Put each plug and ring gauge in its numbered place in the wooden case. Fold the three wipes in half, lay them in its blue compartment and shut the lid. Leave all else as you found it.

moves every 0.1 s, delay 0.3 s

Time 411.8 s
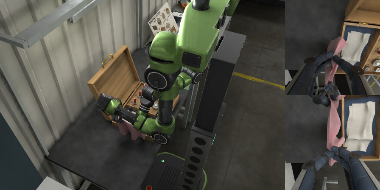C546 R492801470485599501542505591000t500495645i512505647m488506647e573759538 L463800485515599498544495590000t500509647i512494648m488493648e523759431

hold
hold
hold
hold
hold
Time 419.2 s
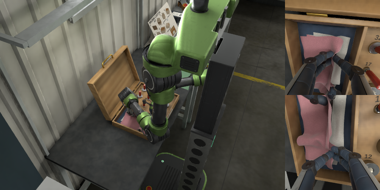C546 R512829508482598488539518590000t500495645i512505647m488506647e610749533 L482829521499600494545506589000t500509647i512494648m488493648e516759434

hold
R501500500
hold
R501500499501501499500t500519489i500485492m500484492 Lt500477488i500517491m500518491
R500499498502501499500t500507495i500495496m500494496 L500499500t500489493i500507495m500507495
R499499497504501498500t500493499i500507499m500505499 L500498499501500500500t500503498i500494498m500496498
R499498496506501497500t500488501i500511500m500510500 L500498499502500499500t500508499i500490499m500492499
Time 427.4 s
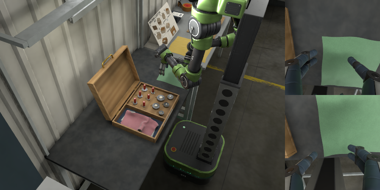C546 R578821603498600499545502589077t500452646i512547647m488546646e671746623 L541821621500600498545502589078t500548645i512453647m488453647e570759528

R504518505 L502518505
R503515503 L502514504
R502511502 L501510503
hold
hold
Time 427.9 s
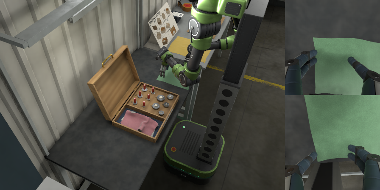C546 R580830606499600499545502589077t500452646i512547647m488547646e670747618 L543830625499600498545502589078t500548645i512453647m488453647e568759532

hold
hold
Rt500516500i500510500m500510500
Ri500509500m500509500
Ri500509500m500509500
Ri500507500m500507500
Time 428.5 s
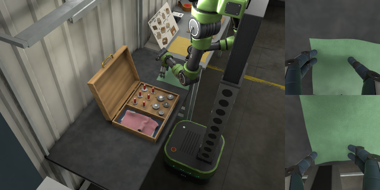C546 R580833607499600499546502589077t500452646i512547647m488547646e669747617 L543833626499600498545502589078t500548645i512453647m488453647e568759533

Ri500506500
Ri500505500m500505500
Ri500505500m500505500
Ri500505500m500505500
Ri500505500m500505500
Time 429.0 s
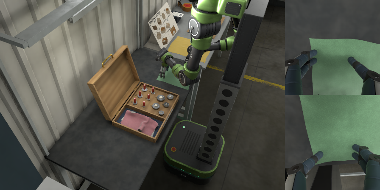C546 R580833607499600499546502589074t500468646i512559647m488559647e669747617 L543833626499600498545502589078t500548645i512453647m488453647e568759533

Ri500505500m500505500
Ri500504500m500505500
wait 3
Lt500511501i500515500m500514500
hold
Lt500511500m500514499
Lt500511499i500506499
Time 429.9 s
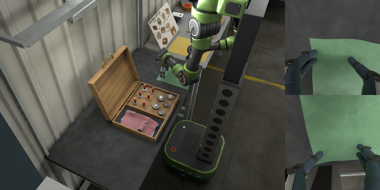C546 R580833607499600499546502589084t500468646i512569647m488569647e669747617 L543833626499600498545502589078t500548645i512453647m488453647e568759533

Lm500504500
hold
hold
Lt500501500
hold
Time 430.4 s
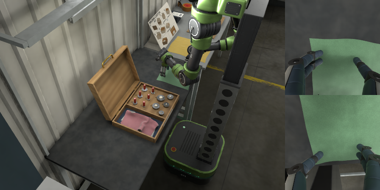C546 R580833607499600499546502589084t500468646i512569647m488569647e669747617 L543833626499600498545502589079t500564646i512468647m488468646e568759533

hold
R501502500 L501502500
R501504501 L502504501
R501507501501499500500 L503507502500501501500
R501509501 L503509502
R501508501 L502509502
R501507500 L501507501500500500500
L501504500
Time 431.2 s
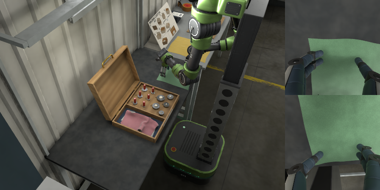C546 R580834607499600499545501589084t500468646i512569647m488569647e669747617 L543834626499600498545502589080t500567645i512469646m488469647e568759534

hold
hold
hold
hold
L500500499
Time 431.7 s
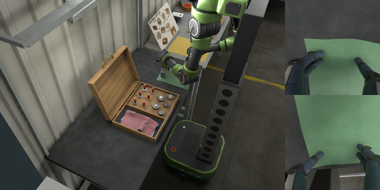C546 R581837607499600499545501589084t500468646i512569647m488569647e668748617 L544837627499600498545503589080t500567645i512469646m488469647e568758535

R500501500 L500501499
R500502500 L500502499
R500502499 L500503499
R500502499 L500504499
R500503499
L500503499
hold
R501502500
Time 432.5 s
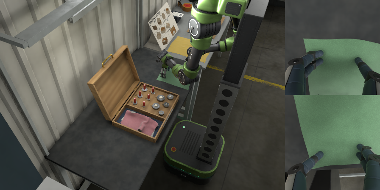C546 R580837607499600499545501589083t500468645i512569647m488569647e668748617 L544837627499600498546502589080t500567645i512469646m488469647e567758535

hold
L500502499
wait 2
Ri500496500m500496500
Ri500487503m500487503
Ri500485503m500485503
Ri500485503m500485503
hold
Rm500487502
Ri500489502
Ri500489501m500489501
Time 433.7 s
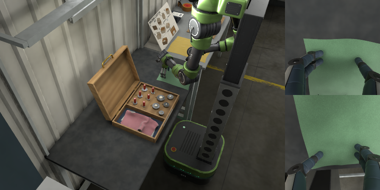C546 R581837608499600500545500589079t500467646i512563648m488563648e668748617 L544837627499600498546502589081t500567645i512469646m488469646e567758535

Rm500489501
Rm500489501
Ri500490501m500489501
Ri500490501m500489501
hold
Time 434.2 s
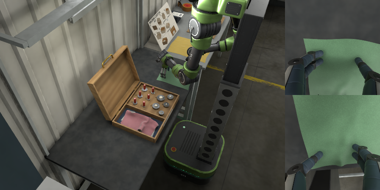C546 R581837608500600501545499589074t500467646i512558648m488558648e668748617 L544837627499600498546502589080t500567645i512469646m488469646e567758535

Ri500490501m500489501
hold
Ri500490501 Lt500486501
Ri500490500m500489500 Lt500480503
Lt500479502
Ri500490500m500489500 Lt500481501
Ri500490500m500489500 Lt500483500
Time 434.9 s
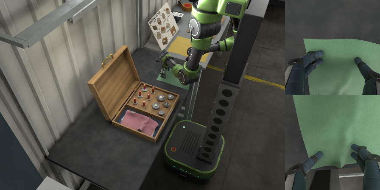C546 R581837608500600501545499589072t500467646i512556648m488555648e668748617 L544837627499600498546502589077t500563646i512469646m488469647e567758535

Ri500490500 Lt500485499
Ri500490500m500489500 Lt500487499
Ri500490500
Ri500490499m500490499
hold
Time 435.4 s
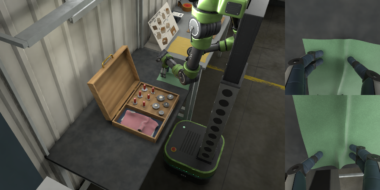C546 R581837608500600501545500589066t500467646i512550648m488549647e668748617 L544837628499600499546501589059t500545646i512469646m488469647e567758535

hold
hold
Ri500495500
hold
hold
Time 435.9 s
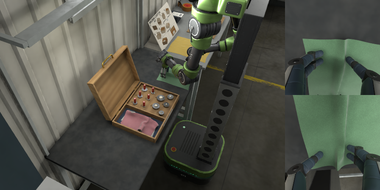C546 R581837608499600500545500589059t500468646i512544646m488543646e668748617 L544837628499600499546501589057t500543646i512469646m488469647e567758535

R500500498 L500500497
R500497498 L500497497
R500492498 L500493498
R500488499 L500489499499500499500
R501488499 L500489499
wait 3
